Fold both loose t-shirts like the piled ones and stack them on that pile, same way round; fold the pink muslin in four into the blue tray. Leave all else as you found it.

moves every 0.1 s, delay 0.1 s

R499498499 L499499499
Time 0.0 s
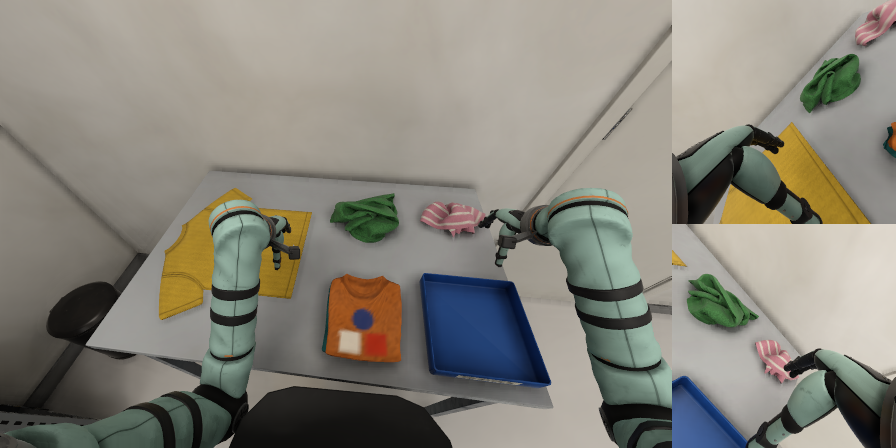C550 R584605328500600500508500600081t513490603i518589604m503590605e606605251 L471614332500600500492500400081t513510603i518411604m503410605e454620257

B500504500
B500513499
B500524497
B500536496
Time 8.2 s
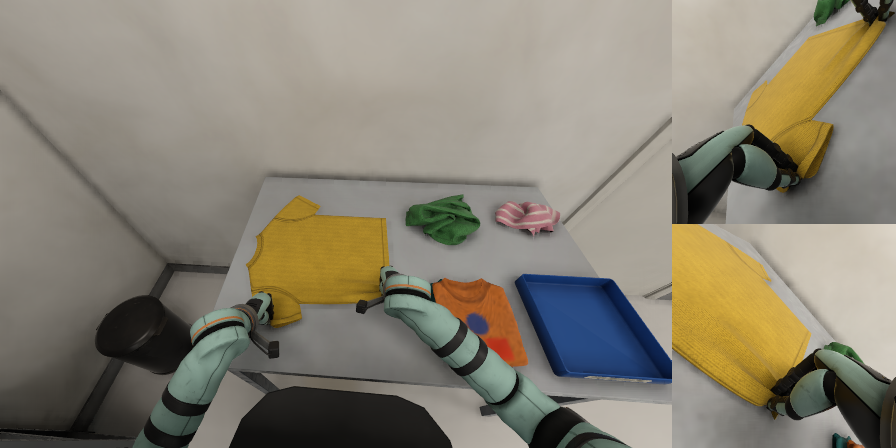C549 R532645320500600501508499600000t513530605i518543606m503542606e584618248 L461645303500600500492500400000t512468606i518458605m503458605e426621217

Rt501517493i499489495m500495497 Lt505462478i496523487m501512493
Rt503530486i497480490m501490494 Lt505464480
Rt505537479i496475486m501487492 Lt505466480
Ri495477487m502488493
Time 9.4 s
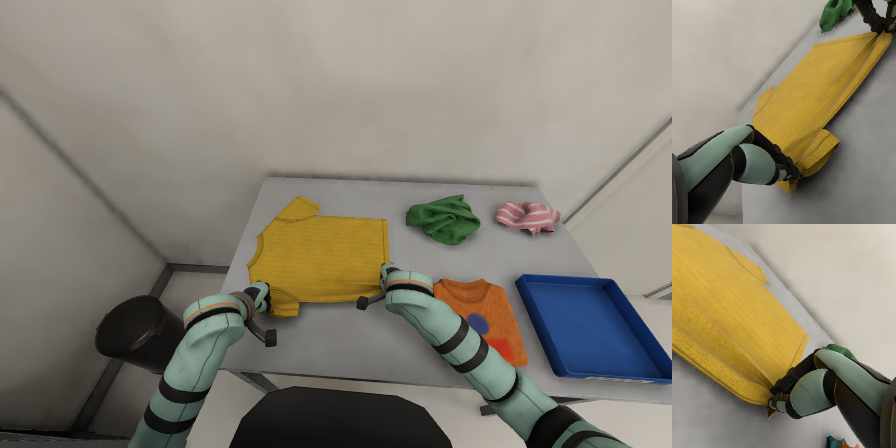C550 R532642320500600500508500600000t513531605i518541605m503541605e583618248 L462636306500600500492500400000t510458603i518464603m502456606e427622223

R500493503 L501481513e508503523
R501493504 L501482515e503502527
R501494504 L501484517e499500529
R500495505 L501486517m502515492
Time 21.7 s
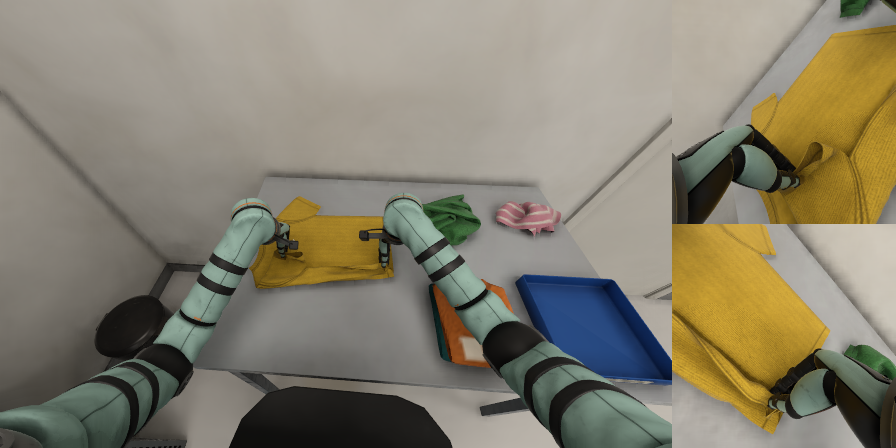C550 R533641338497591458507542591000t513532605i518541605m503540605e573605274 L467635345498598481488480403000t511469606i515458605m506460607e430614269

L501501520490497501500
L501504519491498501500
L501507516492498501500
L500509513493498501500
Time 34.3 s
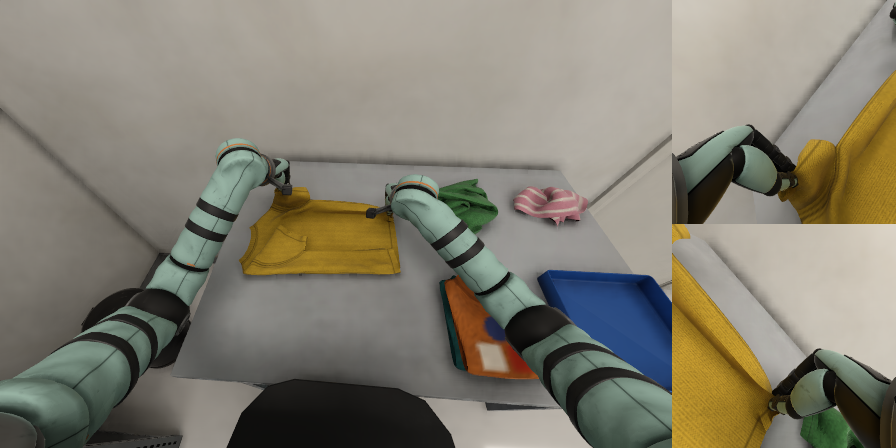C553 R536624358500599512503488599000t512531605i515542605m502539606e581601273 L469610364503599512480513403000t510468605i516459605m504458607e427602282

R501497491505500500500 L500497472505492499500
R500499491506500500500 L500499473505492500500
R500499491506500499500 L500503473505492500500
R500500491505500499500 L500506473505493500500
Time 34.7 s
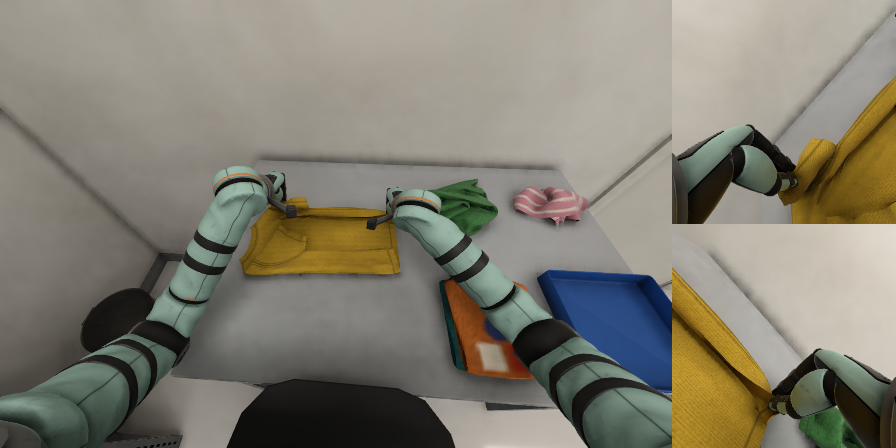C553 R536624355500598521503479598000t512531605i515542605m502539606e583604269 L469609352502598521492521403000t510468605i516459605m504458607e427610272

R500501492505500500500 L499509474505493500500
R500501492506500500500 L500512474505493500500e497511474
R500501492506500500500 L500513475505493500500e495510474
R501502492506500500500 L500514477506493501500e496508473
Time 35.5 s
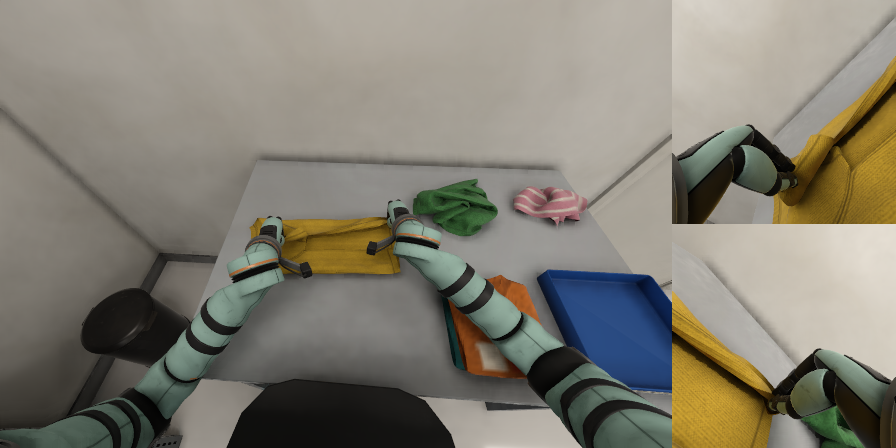C553 R536626349501593538503462593000t512531605i515542605m502539606e587608260 L468621332495592538512538408000t510468605i516459605m504458607e424619248

R500502496503500500500 L500511489503497500500
R500501497502500500500 L500507493502498501500
R500500499 L500502496
L500500498500499500500
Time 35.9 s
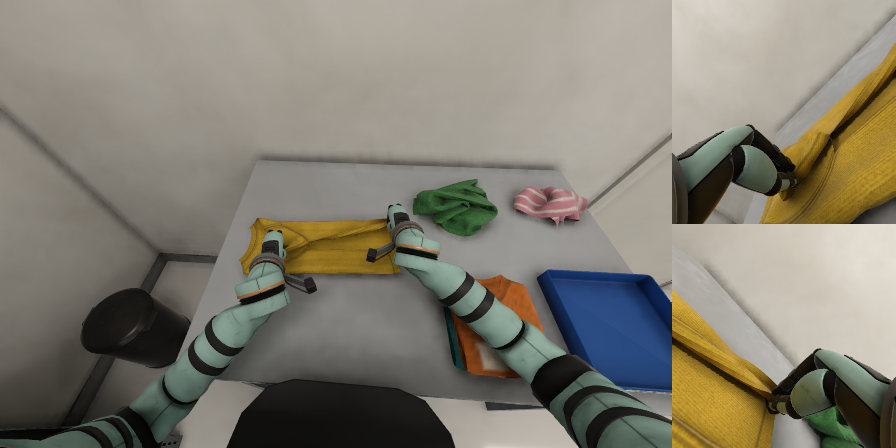C553 R536627348501591542503458591000t512531605i515542605m502539606e588610258 L468625329493591541515542411000t510468605i516459605m504457607e423620241

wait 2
R500498499
hold
L499499500
hold
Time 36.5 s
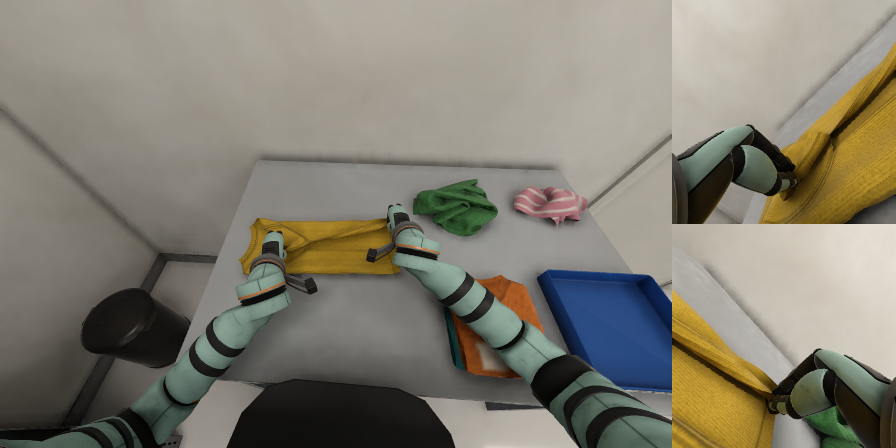C553 R536627348501591542503458591000t512531605i515542605m502539606e588610257 L468625329492591541516542411000t510468605i516459605m504457607e424620241

hold
R500498499499500500500 L500499499499500500500
R500498499497500500500t502513495i502492497m501498498 L500499498497499499500t504488496i501507498m500504497
R500499498496500500500t501502498i503504500m501508500 L500499498496499499500t503499499i502495501m499493499
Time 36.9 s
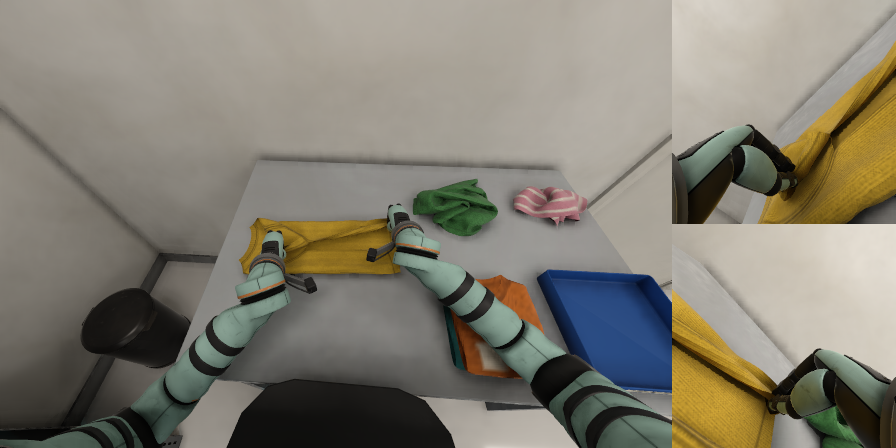C553 R536627348501591541503459591000t512531605i515542605m502539606e588609258 L468626329492591540517541410000t510468605i516459605m504457607e424620241

R500499497496500500500t500491499i502515501m500514499 L501499497496499499500t503510500i501484501m499486499
R500499496495500500500t500488500i501518501m500519500 L501498497496499499500t502513500i500482500m500483499
R500498496495500500500t500488500i500517499m501515500 L501498496495499499500t501513500i499483499
R500498496495500500500t500494500i500509499 L501498496495499499500t500507500i500491499
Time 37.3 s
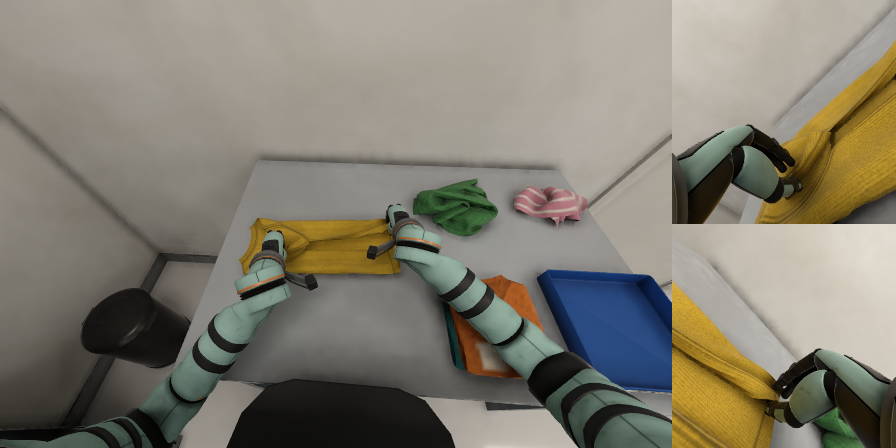C553 R536627347501594534503466594020t513522605i518555606m502555605e587609258 L468626327494594533519534408021t512478605i518445606m503443605e427621241

R499499495495500500500i500503499 L501498496495499499500t500502500i500497500m500498500e508501503
R499499495494500500500e499498504 L501499495494499499500e505500505
R500498495494500500500 L501499495494500499500e505500505
R500498495493500500500 L501498495493500499500e507500505
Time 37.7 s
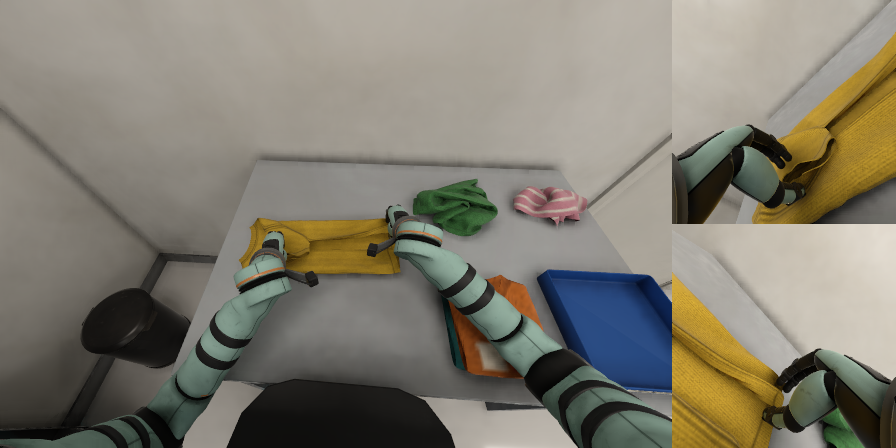C553 R536627345501597526503474597029t513518604i517560605m504560605e586609260 L468626325495597525520526405030t512482605i518440605m504440605e431622241

R499498494492500501500 L502498494492499498500e508500506
R499498492491500501500 L502498492491500498500e508500506
R500498491490500500500 L503498491491500498500e508500506
R500498490490500500500 L503498491491500498500e511501505
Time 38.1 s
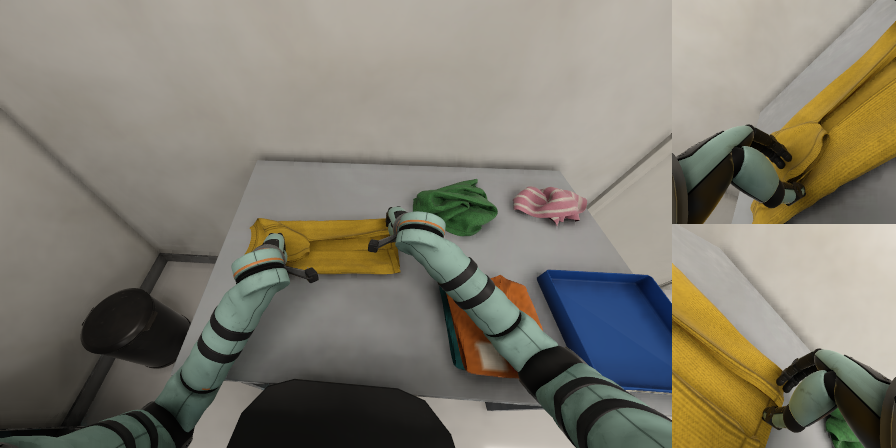C553 R536627342500599513503487599030t513518604i518560605m504560605e585609261 L469626322498599513521513403029t512482605i518440605m504440605e434622243

R500498490491500500500 L502498491491500498500e512501503
R499498489493500500500 L502499490493500499500e509501501
R499498488495500500500 L501498490495500500500e505500499
R500496488 L500495489497501500500e501500499
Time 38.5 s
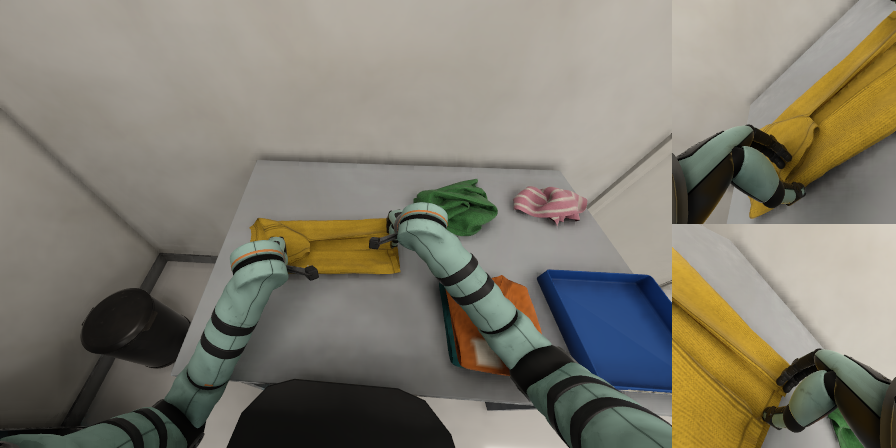C553 R536627337500600501503499600030t513518604i518560605m504560605e582610261 L470626318500600501521501402029t512482605i518440605m504440605e438622244

R501490487 L499491489499503500500e496500499
R502484486 L498487490500505500500e493500502
R502480486 L497482490500507500500e493499506
R502476486 L496479490500508500500e495498507
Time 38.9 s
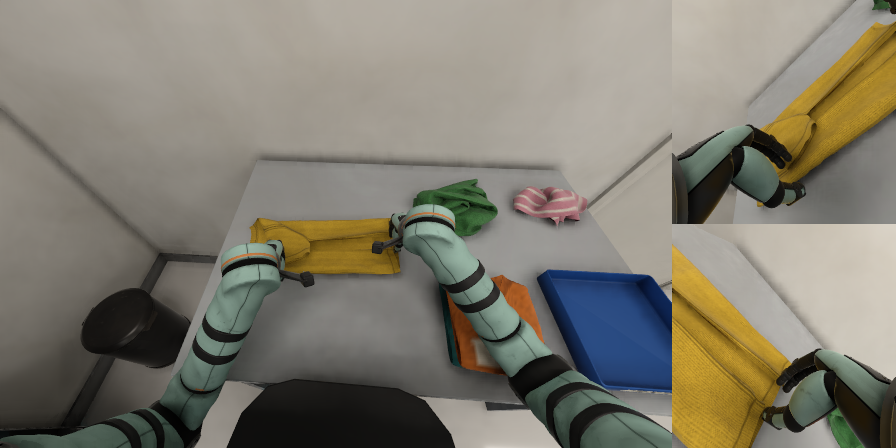C553 R536622332500600500503500600030t513518604i518560605m504560605e581611259 L470621314500600500515500401029t512482605i518440605m504440605e436622244

R502475487 L496479491500508500500e502499505
R501484492 L497486494500505500500
R500494497 L499494498500502500500
hold
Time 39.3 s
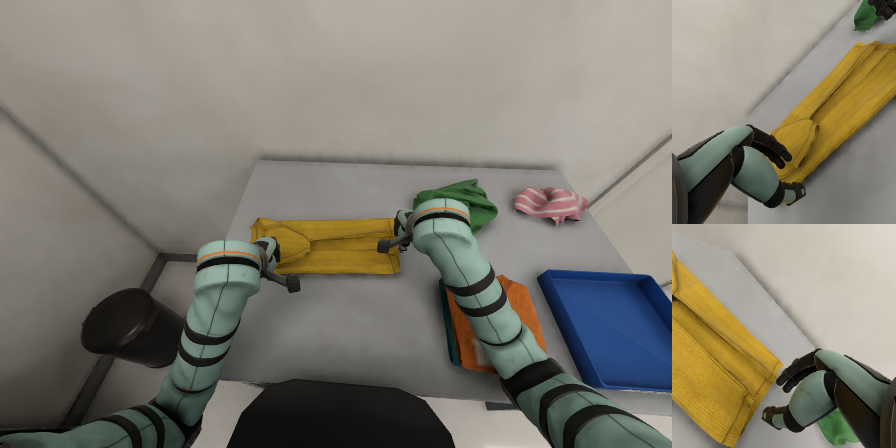C553 R537615328500600500503500600030t513518604i518560605m504560605e578612259 L469615311500600500506500400029t512482605i518440605m504440605e436622246

hold
hold
Re517491508
R499498499e533480516
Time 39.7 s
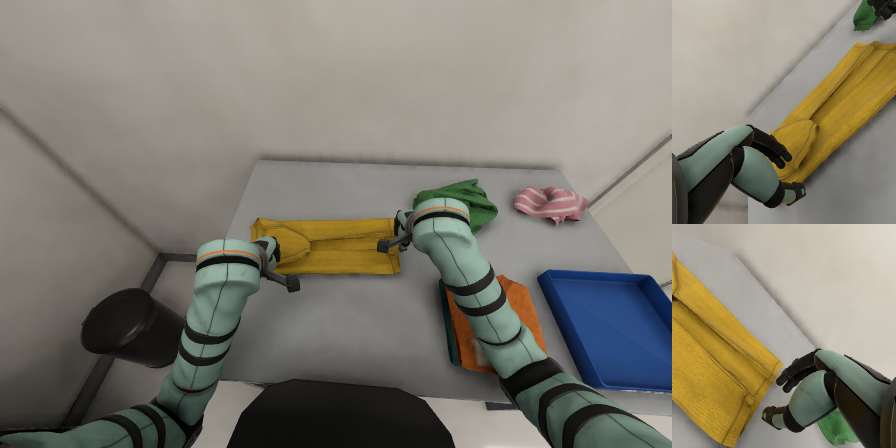C553 R537615327500600500503500600030t513518604i518560605m504560605e578612259 L469615311500600500506500400029t512482605i518440605m504440605e436621246

Re537473519
Re535470519
Re532468519
Re521477513
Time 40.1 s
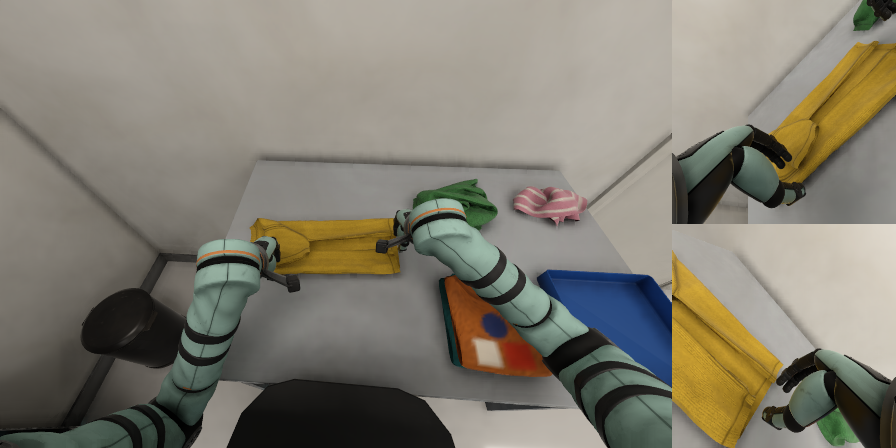C553 R537615328500600500503500600030t513518604i518560605m504560605e592602266 L469615311500600500506500400029t512482605i518440605m504440605e436621246

hold
R500498499
hold
hold
R500498498500498500500 L502497502500503500500e495498506
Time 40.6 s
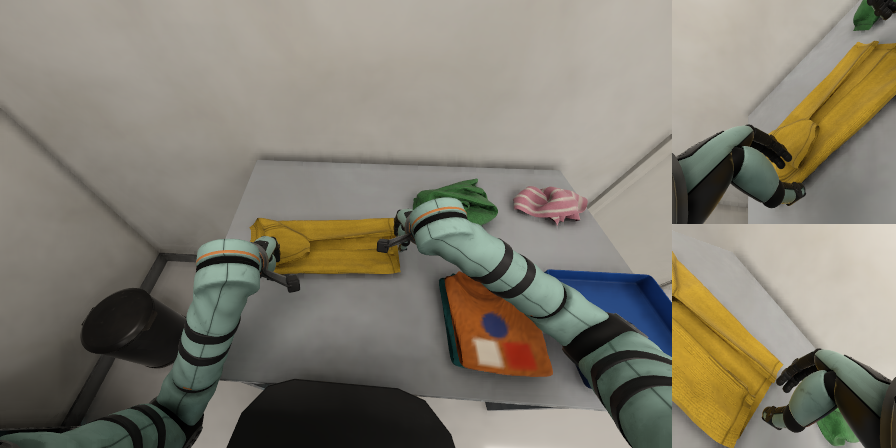C553 R537614328500600500503500600030t513518604i518560605m504560605e598596269 L469615311500600500506500400029t512482605i518440605m504440605e436621246

R501498496501495500500 L504496505501506500500e489496512
R501498495501492500500 L506495507501509500500e482493518
R501497495501490500500 L507494509501512500500e482492520
R501496495501488500500 L509493511501514500500e485491520
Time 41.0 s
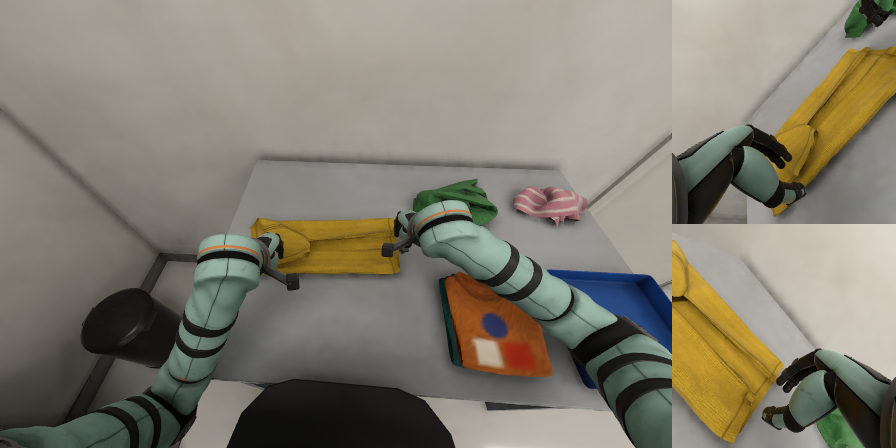C553 R537614326500600501496499600030t513518604i518560605m504560605e600595268 L470614313500600501497501400029t512482605i518440605m504440605e432620250

R501497495501487499500 L511493512502515500500
R501498495502487499500 L513494513502515500500
R500498494502487500500 L514495513501515500500
R501498494501486500500 L515495512501515500500
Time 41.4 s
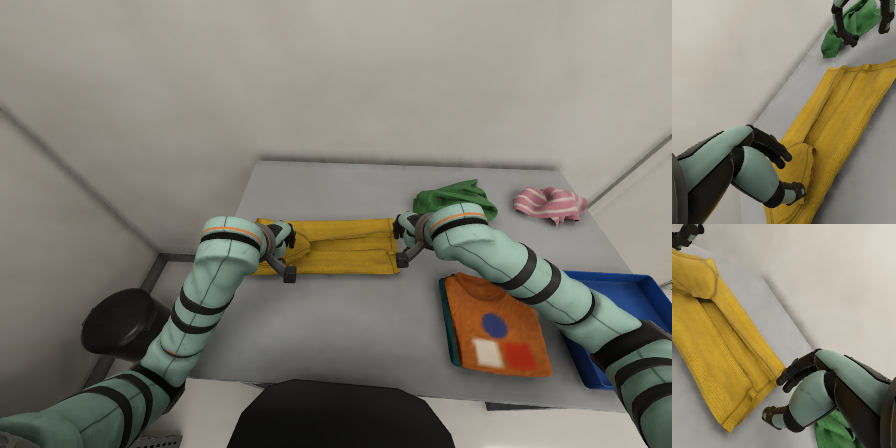C553 R538614325501600503477497597030t513518604i518560605m504560605e605593266 L475612319499600503475503403029t512482605i518440605m504440605e427616259

R501498495501486500500 L515495512502515500500
R500498496501487500500 L516496512502515500500
R500498496502487499500 L517497512502515500500
R500498495502486499500 L518497513502515500500
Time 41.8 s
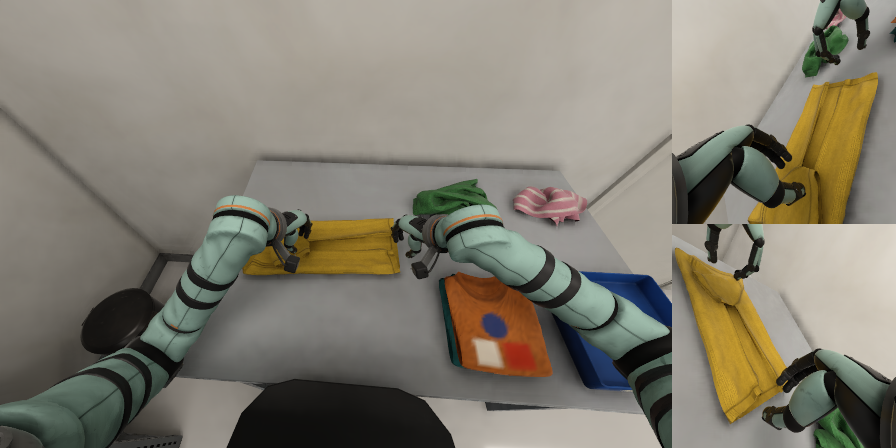C553 R538613323500600505457495590030t513518604i518560605m504560605e609591263 L482610325499600505453504412029t512482605i518440605m504440605e425612267

R500498496501486499500 L518497513502515500500
R500499497501486499500 L519497512502515500500
R500499497501486499500 L519498512502515500500
R499499496501486499500 L520499513502515501500
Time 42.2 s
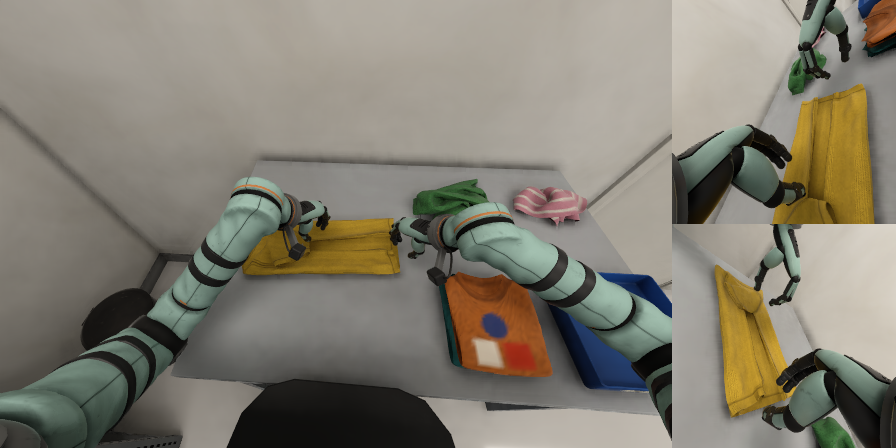C553 R538613322501600508438494579030t513518604i518560605m504560605e613588262 L491610331500600507434505425029t512482605i518440605m504440605e426608274

R499499496502486499500 L522499514502515501500
R499499497502485499500 L525499514502515501500
R499500497502484499500 L528500515503516501500
R499501497502484498500 L530501516503516501500
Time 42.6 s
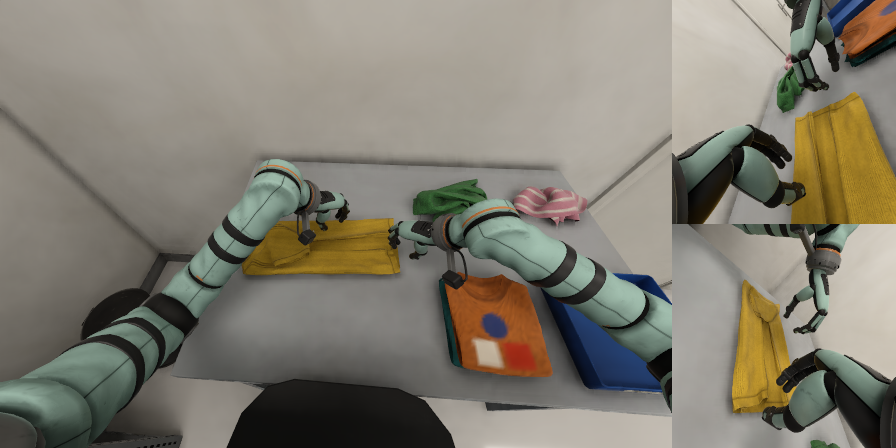C553 R538614321500599511422494563030t513518604i518560605m504560605e615586261 L501610338499600510418505442029t512482605i518440605m504440605e431603282

R498501497502484498500 L531501516503516501500
R497501497502484498500 L532502515503516502500
R498502498502484497500 L532503514503516502500
R498503498502485497500 L532504512502515501500e524481516
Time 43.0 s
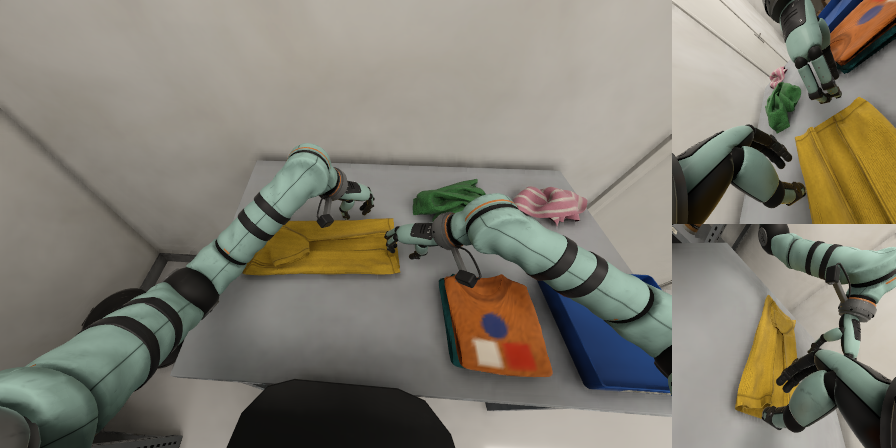C553 R537615320500599514409495541030t513518604i518560605m504560605e616584262 L515612345499599514407504465029t512482605i518440605m504440605e441597290

R497504498502486498500 L531506510502514501500e519476518
R496505498501487498500 L528506508502513502500e518476516
R497506498501488498500 L524508506502512502500e522482509
R497510498501490498500 L520514502502510501500
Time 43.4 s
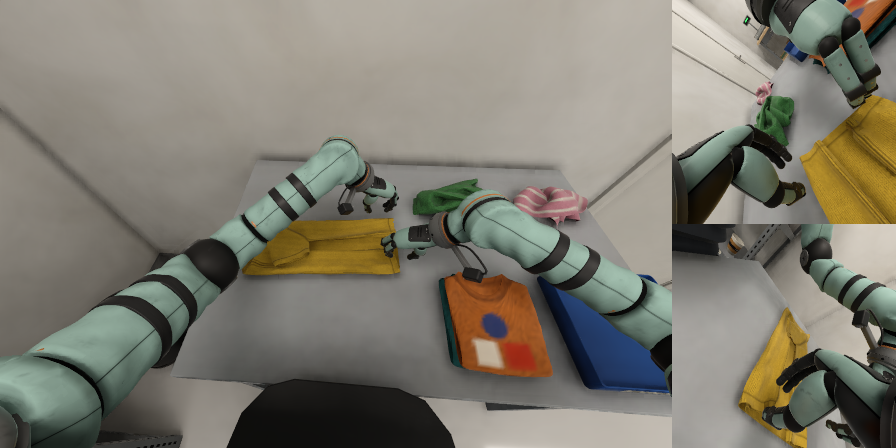C553 R536617319501599517402497520030t513518604i518560605m504560605e615583264 L528614351500599516401502486029t512482605i518440605m504440605e450587297

R497513499500493499500 L515518499501507500500
R497513499500495499500 L510518498500505500500
R497510499500497499500 L506515498500503500500
R499505499 L502508499501502500500
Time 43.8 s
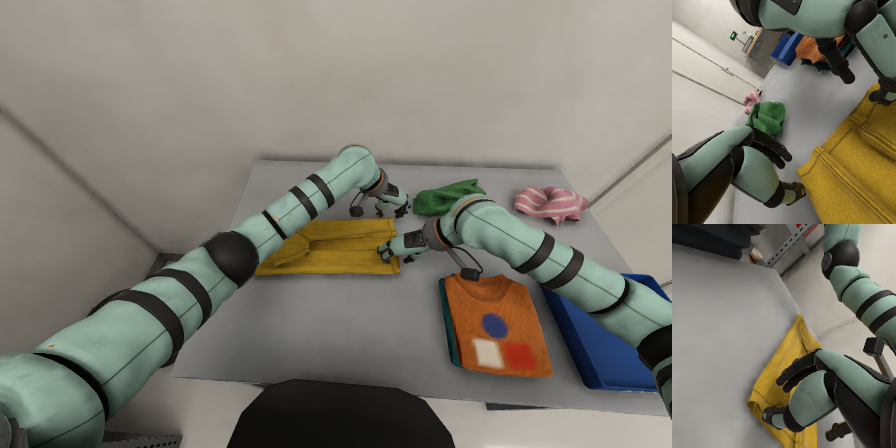C553 R535623319500598517400499508030t513518604i518560605m504560605e613585264 L536622352500599517400501498029t512482605i518440605m504440605e459584297

R499500499500499500500
hold
hold
hold
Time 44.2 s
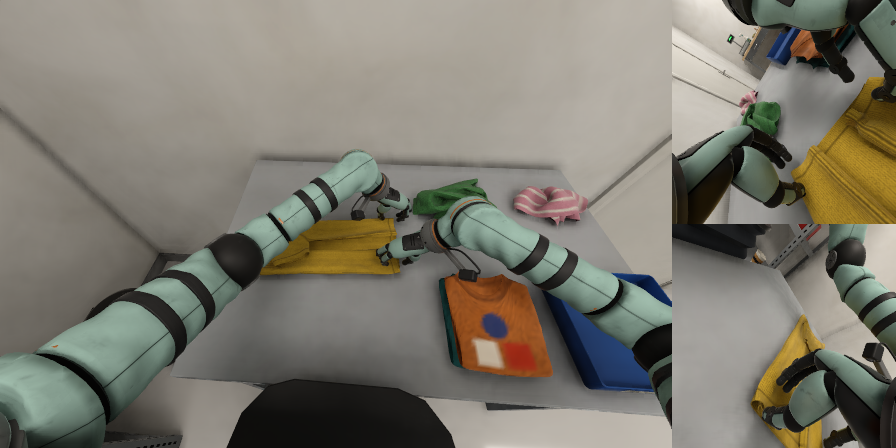C553 R535624319500598517400499506030t513518604i518560605m504560605e612586264 L537625352501598517400501500029t512482605i518440605m504440605e460585297

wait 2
R498498499
L498498498
hold
L499498499
hold
R499500499 L499499499
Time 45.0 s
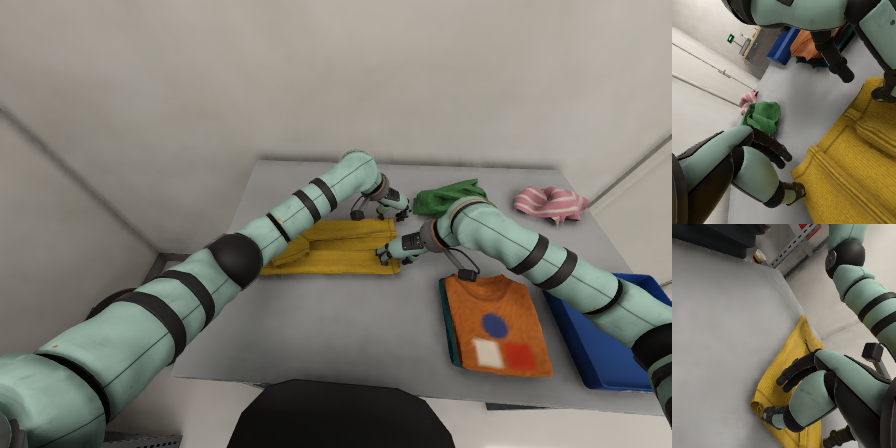C553 R535624319500598517400499506030t513518604i518560605m504560605e612586264 L536625352501598517400501500029t512482605i518440605m504440605e460585297

R499502500e497505499 L499501499
R500504500e496506498 L499504499
R500507500 L499507499
R500508500 L499508499
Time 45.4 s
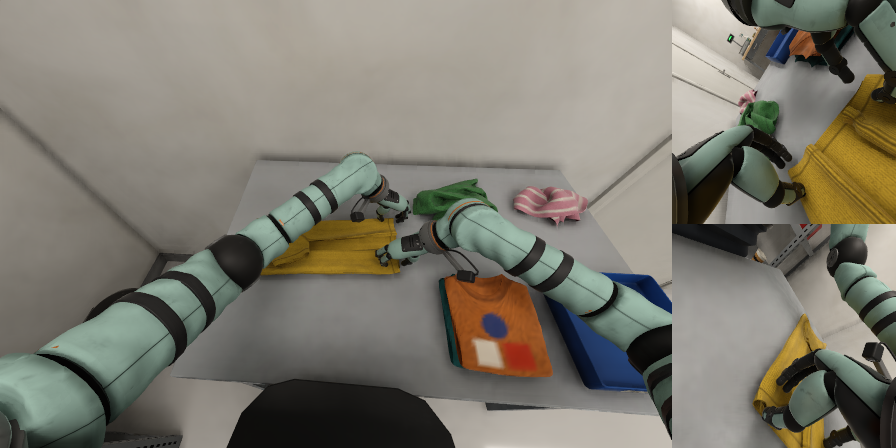C553 R535626319500598517400499506030t513518604i518560605m504560605e611588264 L537627352501598517400501500029t512482605i518440605m504440605e460585296

R500509499 L499508499
R500507499 L499507499
R500504500 L499504499
R500503500
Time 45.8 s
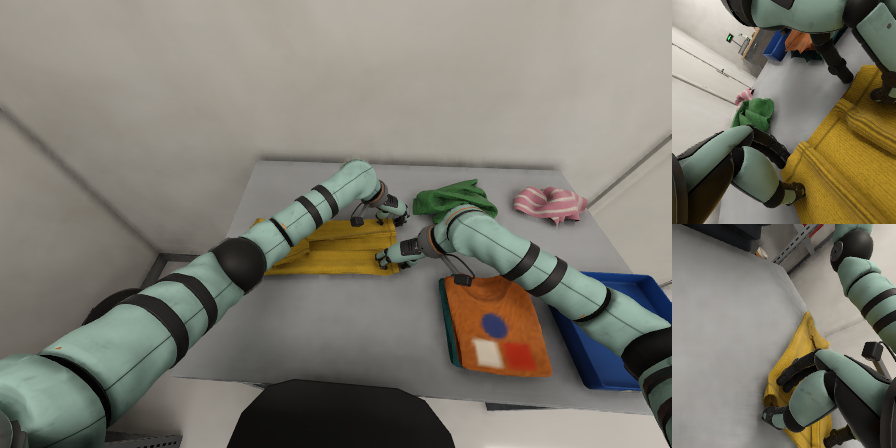C553 R535630320500598517400499506030t513518604i517560605m504560605e611590263 L537630352501598518400501500030t512482604i518440605m504440605e461586296

L499502500t501500500
Ri501500501 L499502500
L499502500t502501500
hold
Rt500505500i500496500m500495500 Lt501496500i500506500m500505500
R500503500i500495500 L499502500
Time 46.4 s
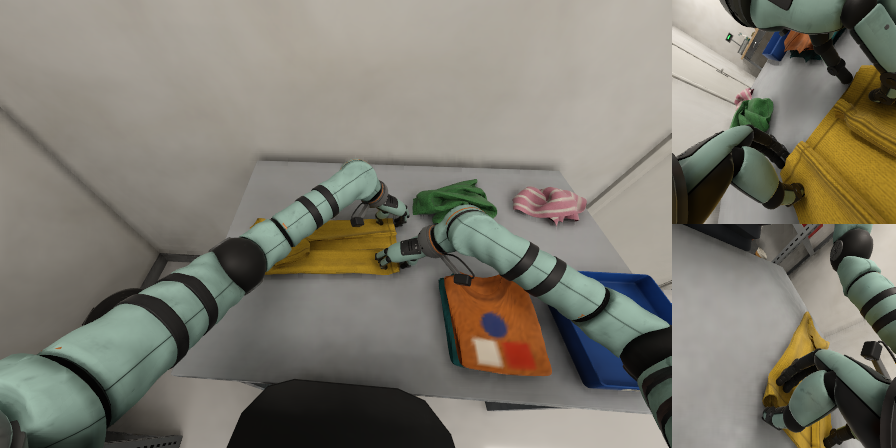C553 R535630320499598517400498506029t513518604i518560605m504560605e611590263 L537630352500598518400500500029t512481604i518440605m504440605e462586296

Rt500505500m500495500 Li500506500m500505500
Rt500504500i500495500m500495500 Lt501496501i500506500m500505500
Rt500504500i500501500m500495500 Li500506500m500505500
Rt500504500i500501500m500495500 Lt501495500i500506500m500505500
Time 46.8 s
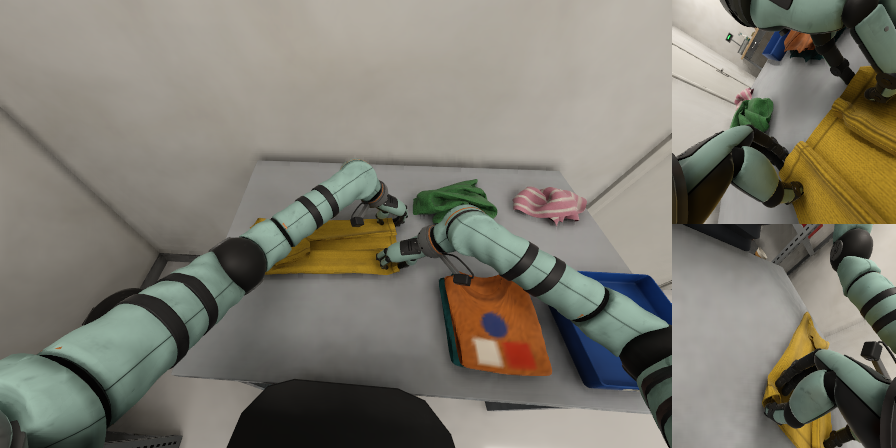C553 R535630320499598517400498506019t513524604i517556605m504555605e611590263 L537630352500598518400500500021t511479604i518447606m504446605e462586297

Rt500504500m500495500 Lt502494500i500507500m500505500
Rt500504500m500495500 Lt502493500i500507500m500505500
Rt500505500m500495500 Lt502497500i500507499m500505500
Rt500505500m500494500 Lt502499500i500508498m500506500
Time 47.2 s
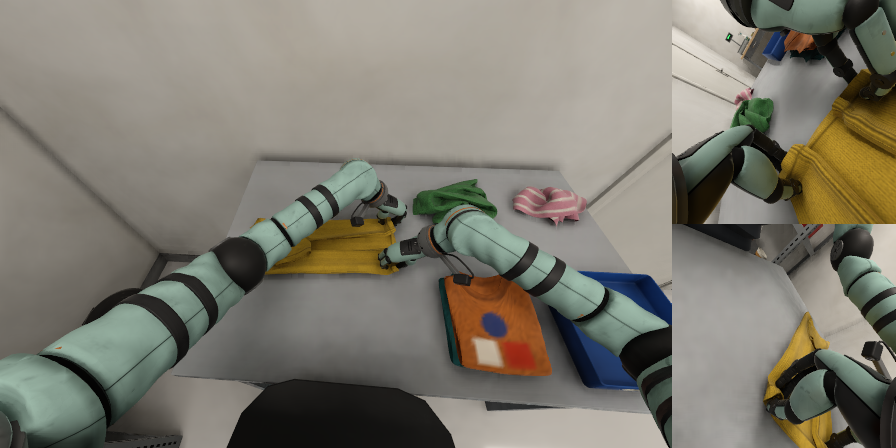C553 R535630320499598517400498506013t513528605i517557605m504549606e611590263 L537630353500598518400500500011t511476605i518454606m504452606e462586297

Rt500505500m500494500 Lt502499499m500506500
Rt500506499m500493499 Lm500506499
Rt500506500m500493499 Lt502496499i499502499
Rt500506500m500498499 Lt503491499i499504499m500501499
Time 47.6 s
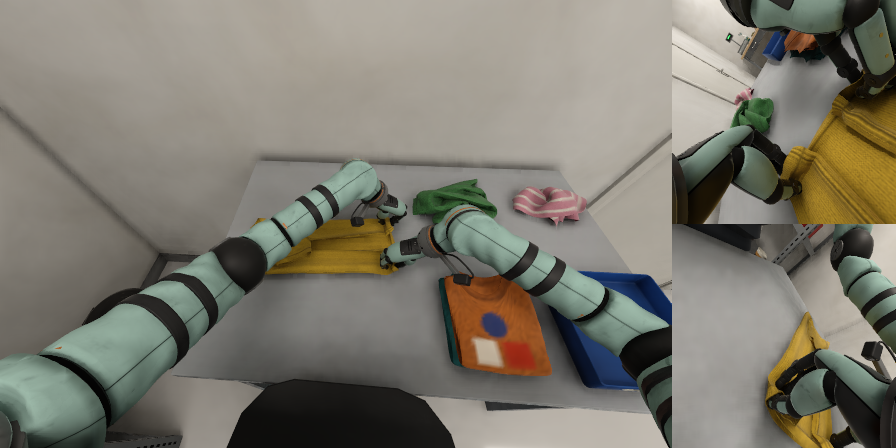C553 R535630320499598518400498506005t513533605i517556605m503544606e611590263 L537630352500598518400500500006t511477605i518459605m504459606e462586297

Rt500506500 Lt503486497i499507497m500501498
Rt500506498i501500500m500496498 Lt504482495i499509496m500503498
Rt501511496i500495499m501492497
Rt501515494i500492498m501490496
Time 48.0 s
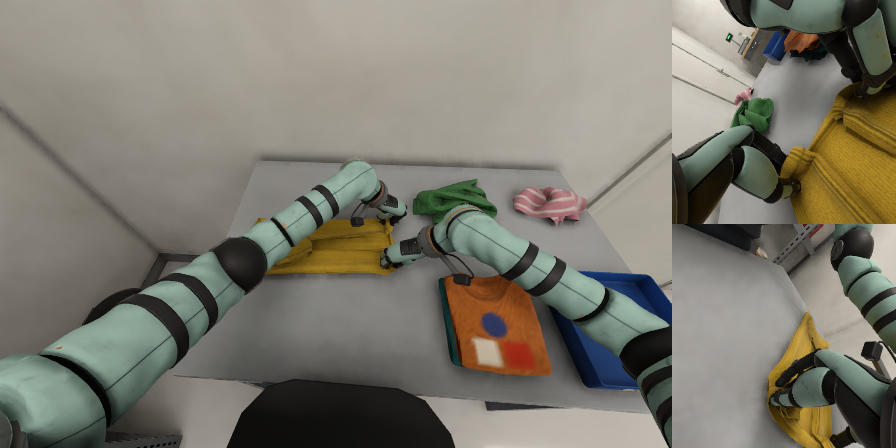C553 R535630320500598518400499506002t513536606i517556605m503545606e611590263 L537630352500598518400500500003t510475604i518459605m503459605e462586297

Rt501516494i500492498
R500503499
L498502499i498510496
R499503500i500494499 L497502500
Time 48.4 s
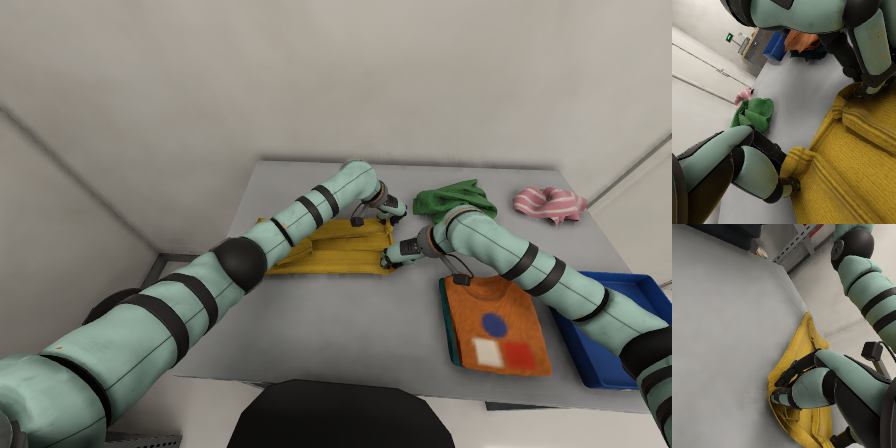C553 R535630320500598518400499506000t514538605i517553604m503543606e611590263 L537630352500598518400500500002t510474604i519459605m503459605e462586296

R497503500 L496502500t504484496i498511495m501504498
R496503499 L495502500
R495503499 L494502500m501505498
R494503500 L493503500
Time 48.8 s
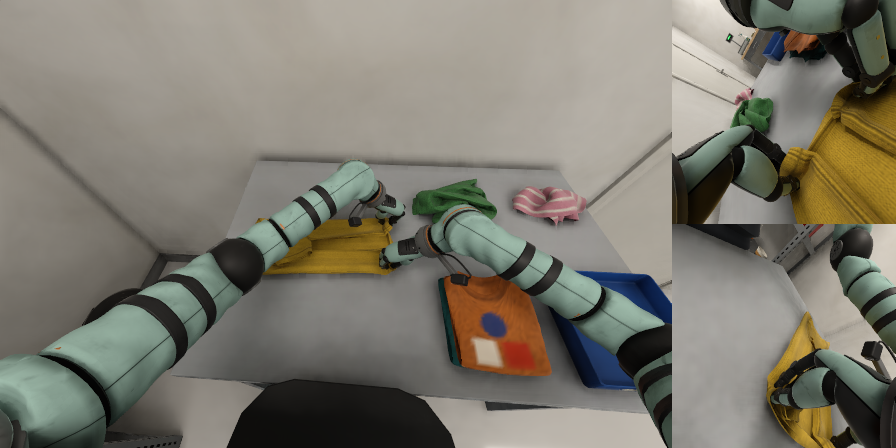C553 R534630320500598518400499506000t514537605i518552604m503542606e610590264 L535630352501598518400501500001t510473604i520459605m504458605e460587296

R494503500 L493503500t504484495m500506497
hold
hold
Li496512495
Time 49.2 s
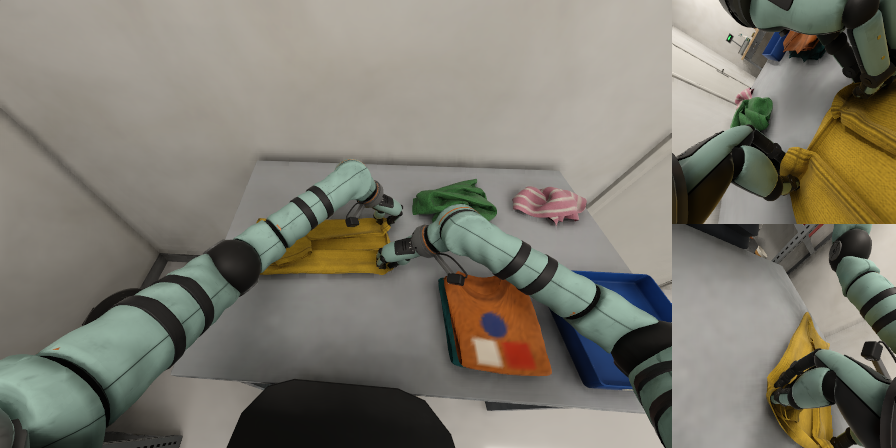C553 R532630321500598518400499506000t514537605i518552604m503542606e609590265 L534630352501598518400501500001t510472604i520459605m503458606e459587296

hold
hold
Li494509496
hold
